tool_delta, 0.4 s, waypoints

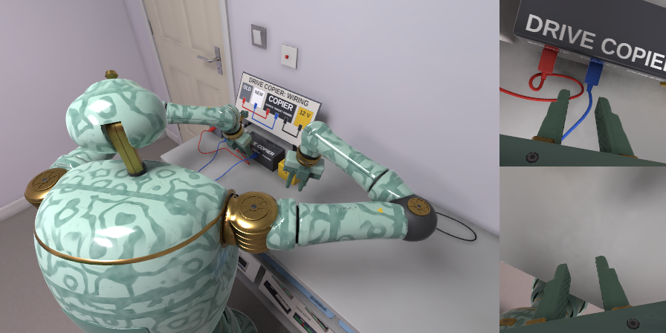R 110 641 585, -21 98 6, 96 22 -19, 30. L -54 693 824, 24 94 24, 73 -2 -69, 30. Base. Camera 779, -4 68 73, 100 5 0

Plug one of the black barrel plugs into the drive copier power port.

R500499500500500500500 L389416421497495463500 B500500500
